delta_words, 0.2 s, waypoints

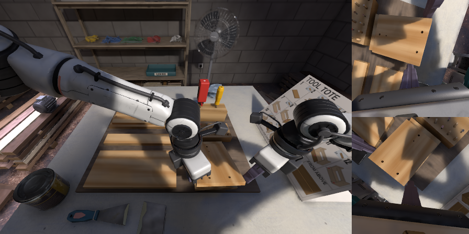R 227 428 178, -14 99 0, 84 12 52, 0. L 49 430 183, 13 99 0, 42 -5 -91, 0. Base. Head 0 43. Camera 528, 0 68 73, 100 0 0

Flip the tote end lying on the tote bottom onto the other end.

R left 7 down 32 away 5 tipleft 1 L right 7 down 31 away 6 tipright 2 open 1 B500500500 E501500
